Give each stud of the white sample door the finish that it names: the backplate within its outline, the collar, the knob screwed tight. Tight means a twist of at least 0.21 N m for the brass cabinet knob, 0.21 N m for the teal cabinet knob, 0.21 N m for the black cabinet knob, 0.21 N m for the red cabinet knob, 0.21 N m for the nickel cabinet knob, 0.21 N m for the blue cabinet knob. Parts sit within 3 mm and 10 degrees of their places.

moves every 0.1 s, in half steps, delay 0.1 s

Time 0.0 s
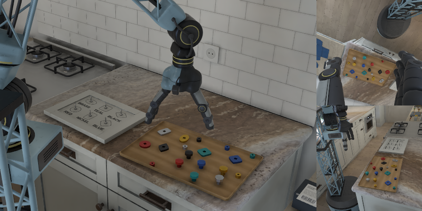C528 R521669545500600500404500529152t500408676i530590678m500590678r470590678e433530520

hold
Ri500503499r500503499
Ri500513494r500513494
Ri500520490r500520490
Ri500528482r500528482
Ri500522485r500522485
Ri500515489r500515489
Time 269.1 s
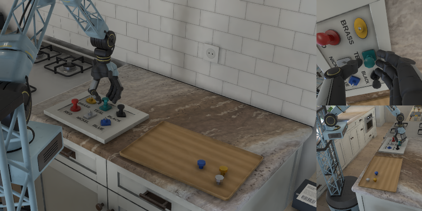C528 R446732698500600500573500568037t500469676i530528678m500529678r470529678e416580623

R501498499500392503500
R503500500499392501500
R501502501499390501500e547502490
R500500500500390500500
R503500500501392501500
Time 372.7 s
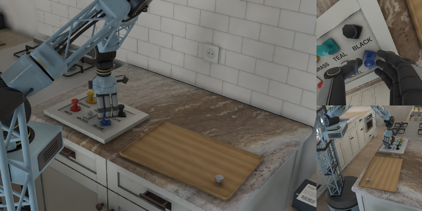C528 R450732664500600500532500405037t500469676i530529678m500529678r470528678e483586585

R499500501t500505500i500494500m500493500r500495500
R499500501500502500500t500509500i500491500m500490500r500491500
Rt500510500i500490500m500498499r500494500
R499500501500502500500t500500499i500501500m500498499r500501500
R499502501500504500500t500502498i500502499m500496498r500502499
R500502500500512500500t500505497i500502499m500492498r500500499
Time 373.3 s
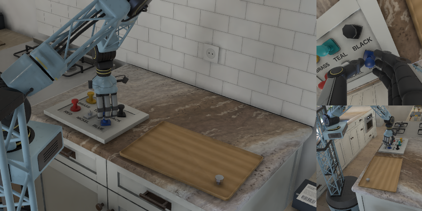C528 R450732664500600500530500405029t500475676i530521678m500527679r470523678e483586585

R500500500500522500500
R500498500500542500500t500508498i500497499m500491498r500496499
R500498500500564500500e479480507
R500500500501582499500
R501500499500592500500i500498500m500490498r500498500
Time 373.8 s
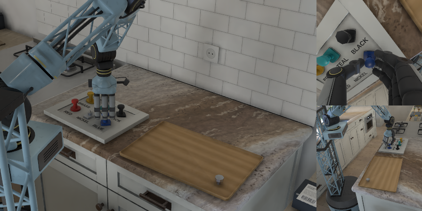C528 R450732664500600500494500400027t500476675i530521677m500526679r470520676e478582587

R501498499500596500500
R501500499500598500500t500508498
R501500499499600499500i500499500r500499500
R501500499499602499500
R501500499500604500500e456476519
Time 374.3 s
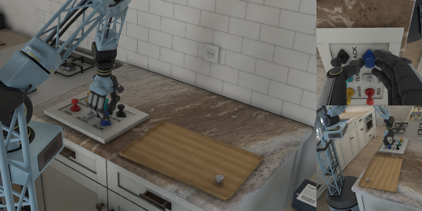C528 R450732664500600500420500440027t500476675i530519677m500526679r470518676e467574592

R500500497500604500500t500509497i500499500m500489497r500499500
R500500497499606499500
R500500497499610499500
R500500497499612499500
R500500497499614499500
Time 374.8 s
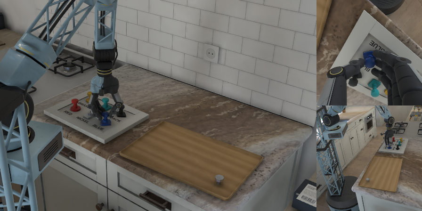C528 R451732664499600500405499530026t500476675i530518676m500526679r470518676e454569597

R499500499499614499500
R497500497500612497500
R497500497500612497500
R497500497499612499500
R499500499500612500500
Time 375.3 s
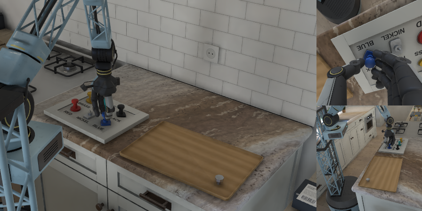C528 R450732664500600500475500597026t500476675i530518676m500526679r470517676e439565603

R499500499500612500500
R497500500499614499500
R497500500499614499500
R497500500499612499500
R497500500499612499500
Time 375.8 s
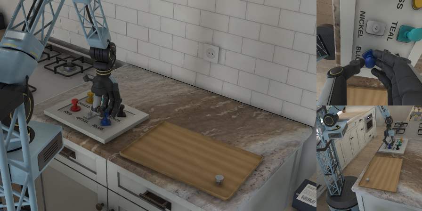C528 R450732664500600500569500573026t500476675i530518676m500526679r470517676e425565609

R499500501499612499500
R499500501500612500500
R499500501500612500500
R500500500499614499500
R500500500499614499500
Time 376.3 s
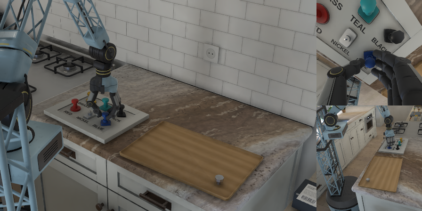C528 R449732664499600500598501481026t500476675i530518676m500526679r470517676e411567614

R500500500500612497500e449514518
R501500501501612499500
R500500500500610500500
R500500500500608500500
R501500499499606499500
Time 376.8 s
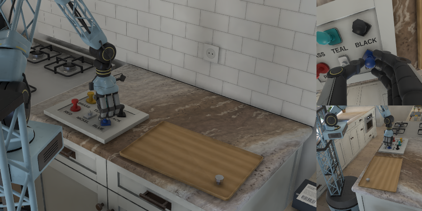C528 R449732665499600500538500407026t500476675i530518676m500526679r470517676e397571619

R501500499500604497500
R501500499501602499500
R501500499501602499500
R501500499500598500500
R501500499500592500500
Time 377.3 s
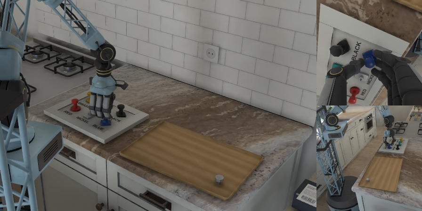C528 R450732665500600500449500414026t500476675i530518676m500526679r470517676e384578624

R501500499500572500500
R501500499500548500500
R501500499499526499500
hold
hold
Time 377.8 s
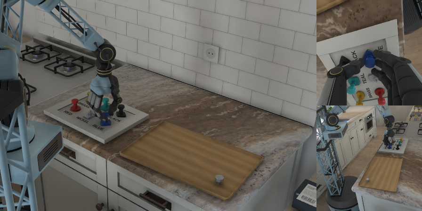C528 R450733665500600500415500447026t500476675i530518676m500526679r470517676e379582625

R499498499500494500500t500508498i500499500
R499498499500490500500t500503499m500495499
R497498497500476500500t500500499i500501500m500501500
R497500497500460500500t500499500r500501500
R499500499501436501500i500502500m500501500
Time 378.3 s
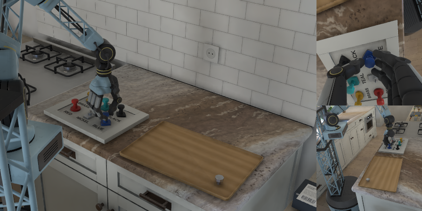C528 R450732664500600500422500438029t500474676i530518676m500526679r470517676e381580624

R500500500501416501500i500502500m500502500r500502500
R497498500500402500500t500499500i500503500m500503500r500503500
R499498499500400500500t500496500i500507501m500504500r500507501e539476485
R499500499499398501500t500495500i500507501m500502499r500508501
R499500499499396501500t500495500i500507501r500507501
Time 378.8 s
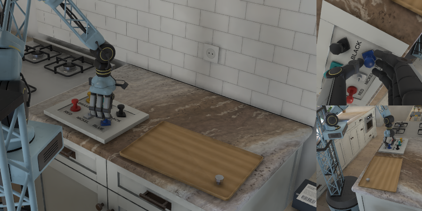C528 R450732664500600500488500401035t500471676i530523677m500530679r470522677e392574621

R500500500500394500500t500498500r500505501
R500498500501392501500m500499500
R500500497500390503500
R501498499499390501500r500501500
R501500499500390500500
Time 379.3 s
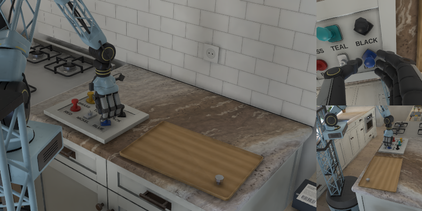C528 R449732664500600500575500433037t500468676i530528678m500529678r470528678e406568616

R499500499501390501500
R500500497500390503500
R501500499499390501500
R500498500500390500500
R500498500501392501500
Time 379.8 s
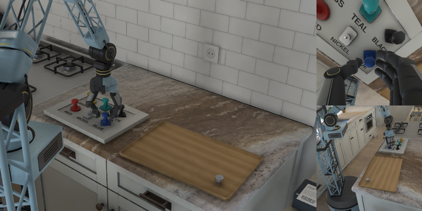C528 R450732664500600500597500526037t500468676i530528678m500529678r470529678e419565611

R503498497500392503500
R503500497499390501500
R500502500499390501500
R500500500500390500500
R503500500501390501500
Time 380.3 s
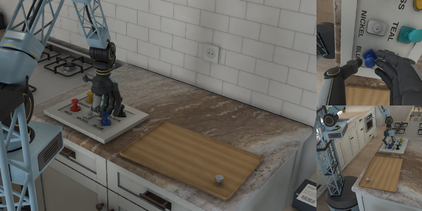C528 R450732664500600500533500594037t500468676i530528678m500529678r470529678e433565606

R503500500500390503500
R500500500499392501500
R501500501500392500500
R500500500501390501500
R500500500501390501500
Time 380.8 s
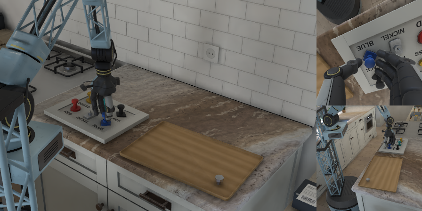C528 R450732664500600500440500580037t500468676i530528678m500529678r470529678e447567600

R501500501500390500500
R500500503500390500500
R499500501499392501500
R501500499499394501500
R500502500501396501500
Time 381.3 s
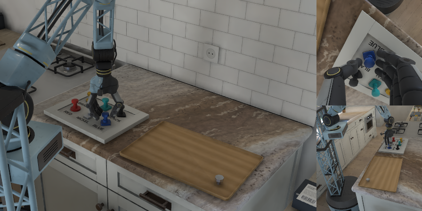C528 R450732664500600500400500494037t500468676i530528678m500529678r470529678e461571595

R499500501501396501500
R499500501500396500500
R501500501500398500500e553530477
R500502500501402501500
R499500499501404501500
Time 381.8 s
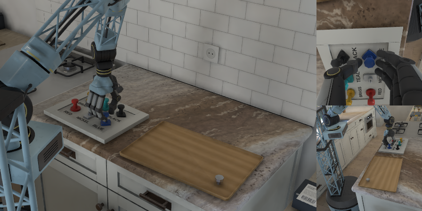C528 R450732664500600500444500417037t500468676i530528678m500529678r470529678e474578589

R497500500500404500500
R496500501500406500500
R500502500500414500500
R501500499501436501500
R499500499501460501500e520518488
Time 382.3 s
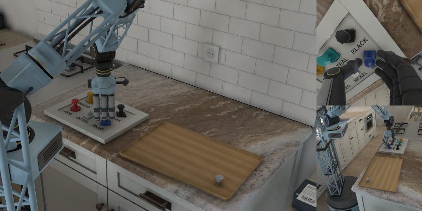C528 R450732664500600500521500402037t500468676i530528678m500529678r470529678e482585585

R499500499500480500500
hold
hold
R499500501500502500500t500502500i500499501m500497500r500499500
Rt500505500i500496501m500494500r500495500
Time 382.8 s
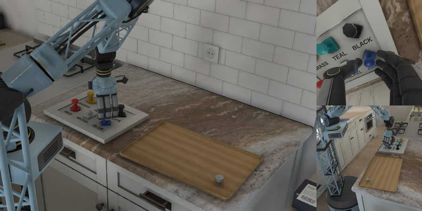C528 R450732664500600500534500406037t500468676i530528678m500529678r470529678e484586584

R500500503500502500500t500509500i500492500m500491500r500492500
Rt500511500i500494500m500498500r500490500
R499500501500502500500t500505500i500494500m500500499r500495500
R499500501500504500500t500499500i500495500r500495500
R500502500500512500500t500503498i500499499m500493498r500500499
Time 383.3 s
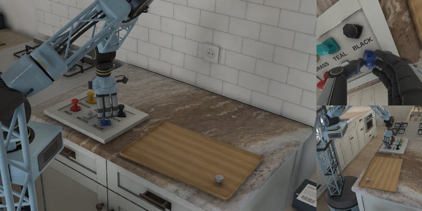C528 R450732664500600500532500405028t500475676i530521678m500527679r470520678e483586585

R501500499500522500500t500507497i500498498m500490498r500499499
R500500500500542500500t500511496i500497498m500489498r500498499
R500500500500564500500
R503498500500582500500i500498500
R501500499500592500500
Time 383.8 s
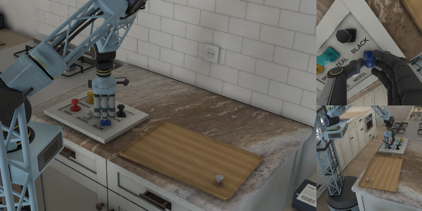C528 R450732664500600500497500400027t500476675i530517676m500526679r470517677e478582587

R501500499500596500500t500510497e463472517
R501500499499598499500
R501500499499600499500
R500500497499602499500
R501498496500604500500
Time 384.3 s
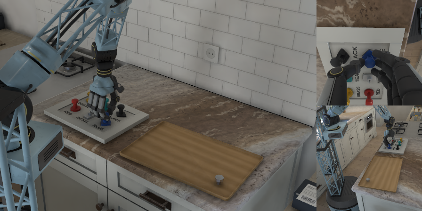C528 R450732664500600500422500438026t500476676i530516677m500526679r470517677e467575592

R501500496500606500500
R500500497499606499500
R499500496499608499500
R499500496500608497500
R499500496500610497500
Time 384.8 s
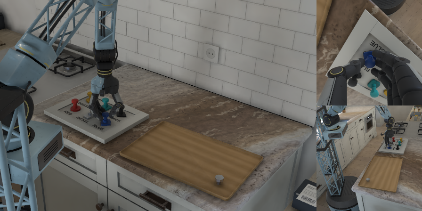C528 R451732664499600500404499528026t500476676i530516677m500526679r470517677e454569598

R497500497499612499500
R497500497500614500500
R497500497500614500500
R497500497499612499500
R496500499499612499500
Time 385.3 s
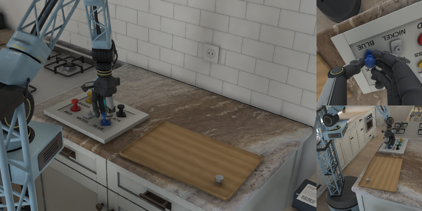C528 R450732664499600501472499596026t500477676i530516677m500527679r470517677e440566603

R496500499499612499500
R497498500499614499500e448498519
R497500500499614499500
R497500500500614500500
R497500500500612500500
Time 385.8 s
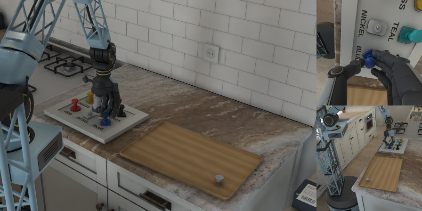C528 R450732663500600500566500575026t500477676i530516677m500527679r470517677e426565608

R499500501499612499500t500510497i500499500m500488497r500499500
R499500501499612499500
R499500501499614499500
R501500501500614500500
R501500501500612500500
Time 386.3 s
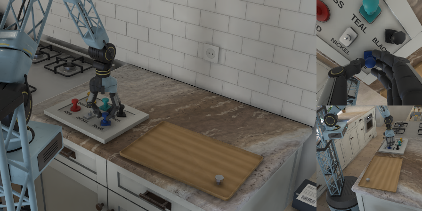C528 R449733664500600500599500484026t500477676i530516677m500527679r470516677e412567614

R501500501501612499500
R501500501500612497500
R501500499499612499500
R501500499500608500500
R501500499500606500500
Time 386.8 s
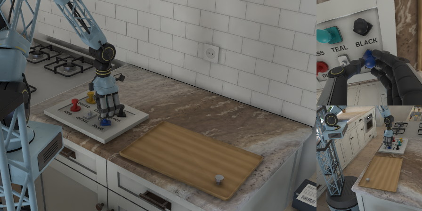C528 R449733665500600500540500408026t500477676i530515677m500526679r470516677e397572619

R501500499501604499500
R501500499499604499500
R503500497499602499500
R503500497499598499500
R501500496501594499500
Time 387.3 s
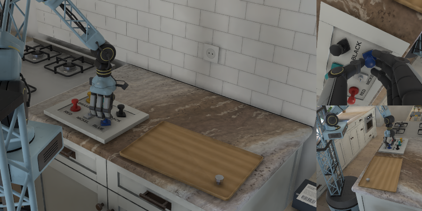C528 R450733665500600500451500413026t500477676i530515677m500526679r470516677e384579624

R500500497501576499500
R500500497500550500500
R500500497500526500500
R500500497500510500500
hold
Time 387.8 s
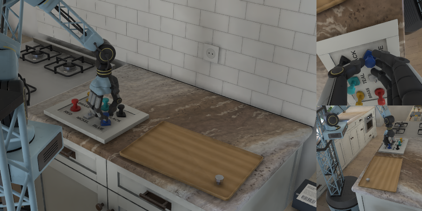C528 R450733665500600500415500447026t500476676i530515677m500526679r470516677e379582625

hold
R499500499500494500500t500507498m500492498
R497498497500488500500t500502499m500498499
R497498497500476500500t500499500m500501500
R497500497499460499500i500501500r500501500
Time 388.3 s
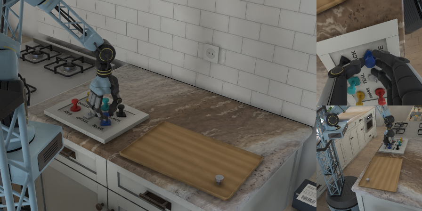C528 R450733665500600500418500443028t500475676i530515677m500527679r470516677e380581625

R499500499500434500500t500500499i500502500m500501500r500502500
R497500500499412501500t500500499m500502500
R497500500499400501500t500498499i500504500m500504500r500504500
R497500500499398501500t500494500i500510501m500506500r500510501
R499500499500396500500t500493500i500510501m500503499r500510501
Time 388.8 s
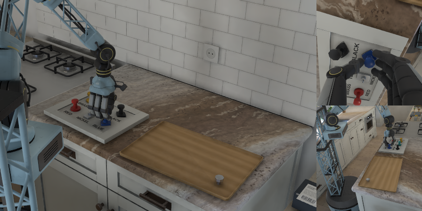C528 R450733664500600500472500404033t500473676i530518677m500530679r470519677e390575622

R500498500501394501500t500495500i500509501m500500499r500508501
R500498497500394503500t500499500m500497499
R499498499499392501500
R500500500500392500500r500502500
R500500500500394500500r500501500
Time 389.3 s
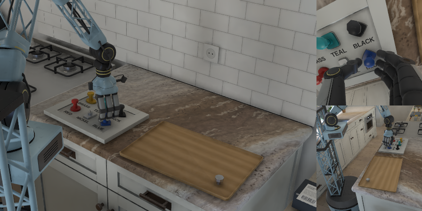C528 R449733664500600500562500421038t500468676i530528678m500530678r470528678e403569617

R500500497500394503500
R500500497500394503500
R501498499500394503500
R501500499500394500500
R500500500500392500500
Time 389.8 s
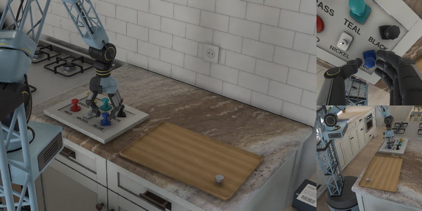C528 R449732664500600500600500504038t500468676i530529678m500529678r470529678e417566612

R500500500499392501500
R501498499500394503500
R503500497500394503500
R501500499501394501500
R500500500500394500500
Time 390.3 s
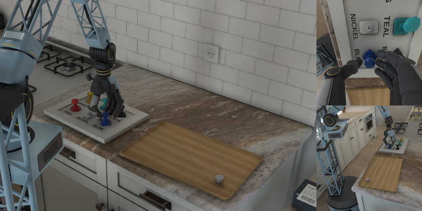C528 R450732664500600500554500584038t500468676i530529678m500529678r470529678e430565607

R501500501500394500500
R503500500499394501500
R506500500499394501500
R506500503500394503500
R504500507501394501500
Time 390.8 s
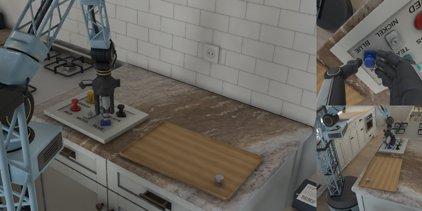C528 R451732664500600500463500593038t500468676i530529678m500529678r470529678e444567602

R503500508501394501500
R500500508500400500500
R500500508500410500500
R499500507500432500500
R497500503500456500500
